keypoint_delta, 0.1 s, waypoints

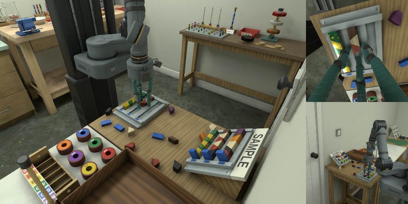R -51 496 668, 1 100 0, 99 -1 -17, 38. Base. Camera 531, -1 59 80, 100 1 0

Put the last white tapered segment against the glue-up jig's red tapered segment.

R500483502504501496496501498 B500500500
